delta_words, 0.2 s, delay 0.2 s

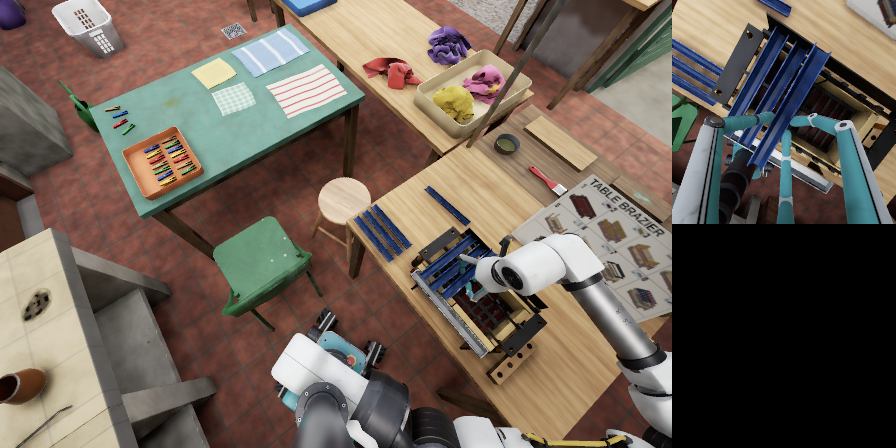R 374 790 184, 8 98 17, 61 9 -79, 23, tips 0 -23 199, 11 11 197, -11 11 197. Base. Camera 975, -1 91 41, 100 1 0

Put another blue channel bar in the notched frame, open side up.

R right 3 down 10 near 5 cw 2 close 15t500512496i496492497m505491498 B500500500
